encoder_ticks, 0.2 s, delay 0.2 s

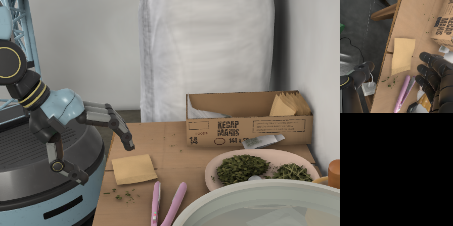R joints 26 60 4 105 71 35 -154, 703 -89 52, 27 53 -81, 35 73 59, 99, tips 0 -63 176, 30 59 178, 0 59 178, -30 59 178. Torso joints 319. Camera 1434 -545 519, -68 61 -41, 68 73 -5
2341,2733,2095,3241,2857,2443,290,99,0,-63,176,30,59,178,0,59,178,-30,59,178,319

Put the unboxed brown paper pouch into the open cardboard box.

2351,2805,2096,3207,2949,2477,215,100,0,-63,176,30,60,178,0,60,178,-30,60,178,318
